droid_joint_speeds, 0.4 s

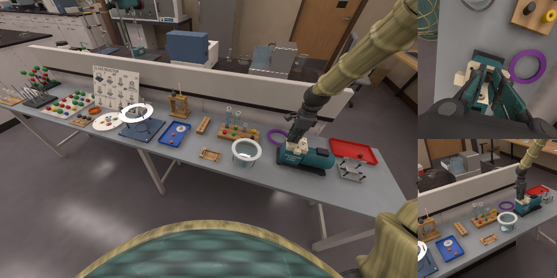R joints 146 15 -12 113 -12 -31 101, 653 -416 164, 0 0 -100, 95 -33 0, 15. Torso joints 625. Base. Head 0 46. Camera 131 -1 695, 70 0 -72, 0 -100 0

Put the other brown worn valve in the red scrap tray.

[0.11, 0.08, -0.08, -0.09, -0.04, -0.17, -0.09, 0.92, -0.001, 0.000, 0.000, 0.000, 0.00, 0.00]
